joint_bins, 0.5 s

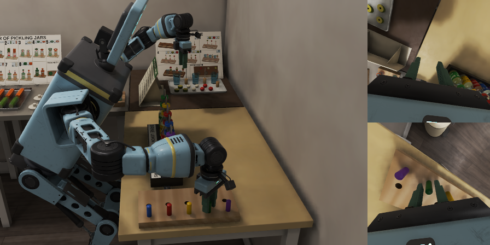R joints 132 65 -100 85 -86 88 -123, 546 -467 49, -1 0 -100, -61 -79 1, 29. L joints 149 62 -83 106 111 -114 69, 450 340 260, 0 -1 -100, 34 -94 1, 42. Torso joints 297. Base. Camera 466 -1449 861, -1 89 -46, 100 1 1

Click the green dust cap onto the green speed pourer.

130 128 129 129 128 131 129 0 128 128 128 128 128 128 128 97 128 128 128 128
